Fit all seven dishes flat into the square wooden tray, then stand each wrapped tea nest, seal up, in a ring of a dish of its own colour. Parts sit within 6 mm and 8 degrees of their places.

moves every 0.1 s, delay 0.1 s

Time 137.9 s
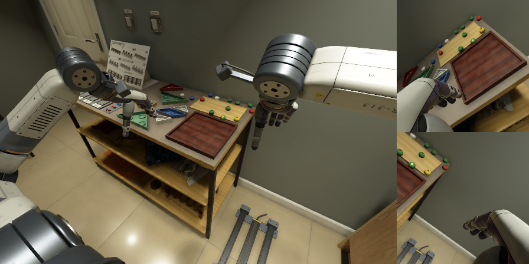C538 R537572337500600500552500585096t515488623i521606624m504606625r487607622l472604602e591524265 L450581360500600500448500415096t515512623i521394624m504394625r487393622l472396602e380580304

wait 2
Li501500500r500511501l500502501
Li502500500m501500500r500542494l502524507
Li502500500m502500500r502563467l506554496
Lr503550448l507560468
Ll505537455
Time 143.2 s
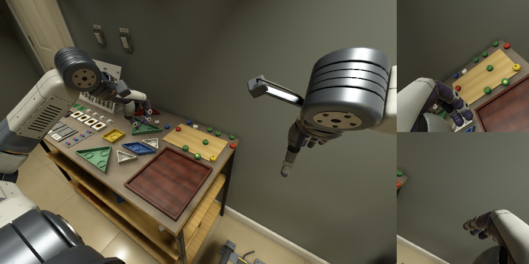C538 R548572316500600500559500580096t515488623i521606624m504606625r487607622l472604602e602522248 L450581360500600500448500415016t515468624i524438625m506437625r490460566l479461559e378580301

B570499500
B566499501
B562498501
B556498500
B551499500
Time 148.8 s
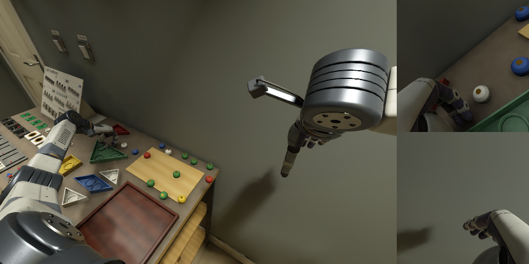C538 R548572316500600500559500580096t515488623i521606624m504606625r487607622l472604602e604522252 L388648408500600500445500416016t515468624i524438625m506437625r490460566l479461559e393596312

L500506500
L500506500
L500506500
L500506500
L500507500
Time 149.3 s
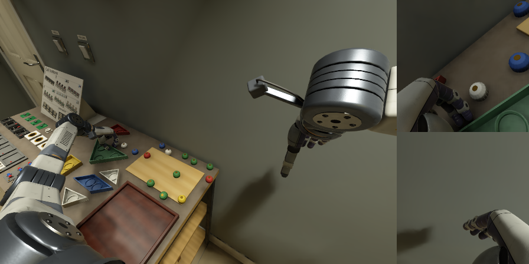C538 R548572316500600500559500580096t515488623i521606624m504606625r487607622l472604602e604522252 L388651408500600500445500416016t515468624i524438625m506437625r490460566l479461559e394597312

L500500500
Lt500501500
hold
hold
hold
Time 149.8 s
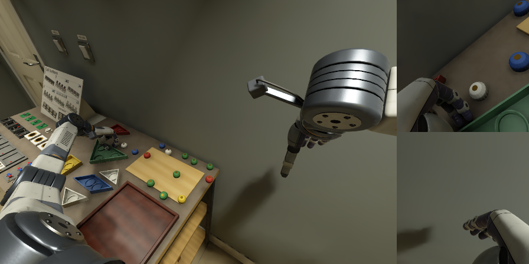C538 R548572316500600500559500580096t515488623i521606624m504606625r487607622l472604602e604522252 L388651408500600500445500416016t515469624i524438625m506437625r490460566l479461559e394597312

hold
L500497500
L500495500
hold
L500498500
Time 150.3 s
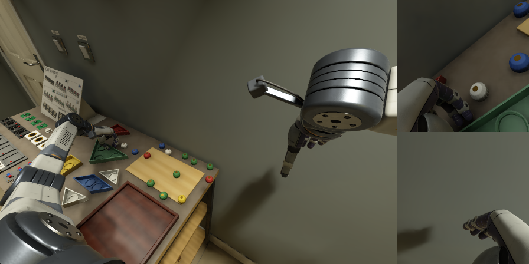C538 R548572316500600500559500580096t515488623i521606624m504606625r487607622l472604602e604522252 L388650408500600500445500416016t515469624i524438625m506437625r490460566l479461559e394596312

hold
hold
hold
Lt500496500i500504500m500505500
hold
Lt500496500i500504500m500505500
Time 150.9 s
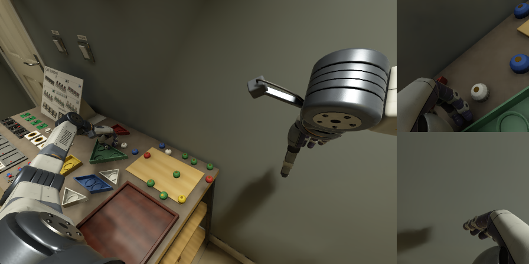C538 R548572316500600500559500580096t515488623i521606624m504606625r487607622l472604602e604522252 L388649408500600500445500416015t515468624i524439625m506438625r490460566l479461559e394596312

Lt500496500i500504500m500505500
Lt500496500i500504500m500505500
Lt500496500i500505500m500505500
Lt500501500i500505500m500504500
Lt500491497i499503499m500503498
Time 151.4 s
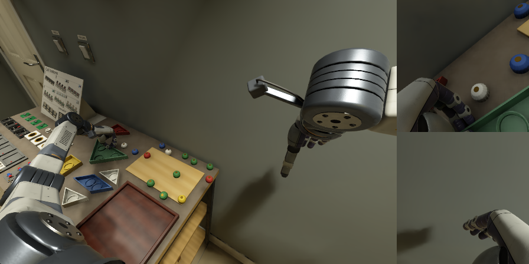C538 R548572316500600500559500580096t515488623i521606624m504606625r487607622l472604602e604522252 L388649408500600500445500416002t515463625i524446625m506447626r490460566l479461559e394596312

Lt503474489i497510495m499510493r500499498l500500498
Lt505461478i495516491m499517489r500500497
Lt506460475i495519489m499519487r500500497l501500497
Lt506460476m499520488r500500497
L500496500i492518490r500500497l501499498
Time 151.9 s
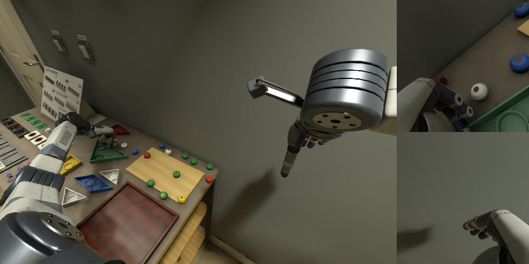C538 R548572316500600500559500580096t515488623i521606624m504606625r487607622l472604602e604522252 L388649408500600500445500416000t516460623i526449624m505448624r490460563l479461557e394596312

L500489500i494519490m498520487r500500497l500500498
L500477500r500500497l500500498
L500463500
L505462494m498519488r500499497l500499498
L513474484499500501500
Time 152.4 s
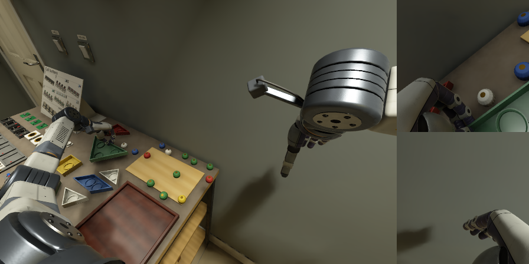C538 R548572316500600500559500580096t515488623i521606624m504606625r487607622l472604602e604522252 L388641408500600501445501416000t516460624i524448625m506449624r491460559l479461554e392594311

L524488473498500501500
L532493465497500501500r499499499l500499499
L537493459
L538494457498500501500
L538496456497500501500r500498499l500499499
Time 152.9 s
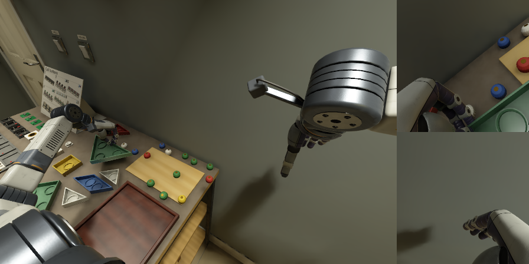C538 R548572316500600500559500580096t515488623i521606624m504606625r487607622l472604602e604522252 L400633395498600498445498416000t516460624i524448625m506449624r490458557l478459552e384598297

L538498457497500501500
L538499457497500501500
L539499457497500501500
L539500457497500501500
L539500458497500501500
